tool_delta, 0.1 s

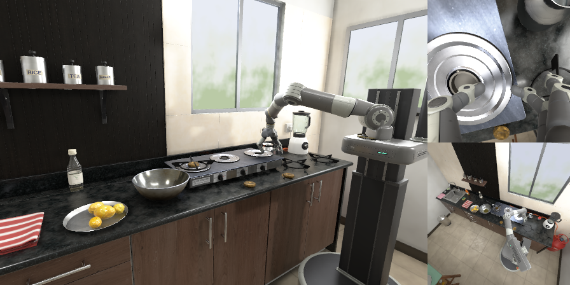R 401 408 1622, -2 100 6, 97 0 23, 50, tips 0 -39 167, 30 95 176, 0 34 169, -30 95 176. Base. Camera 1346, 0 21 98, 100 -1 0

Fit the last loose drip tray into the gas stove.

R500499500500500500501t500499502i500500500m500501503r500501500 B500500500
